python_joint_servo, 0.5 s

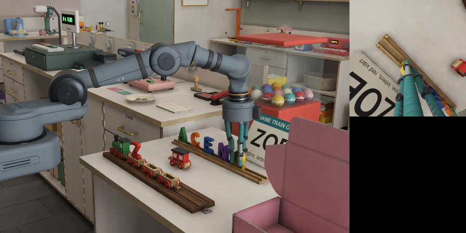R joints -3 27 66 41 -26 83 43, 693 -207 41, 3 -4 -100, -100 -1 -3, 24. Torso joints 731. Base. Camera -259 -1178 572, 56 78 -28, 81 -58 1
arm.servo_j([-0.055, 0.465, 1.158, 0.714, -0.448, 1.454, 0.742])
arm.gripper.move(0.024)
torso.move(0.731)
base.move(0.000, 0.000, 0.000)

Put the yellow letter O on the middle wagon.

arm.gripper.move(0.014)
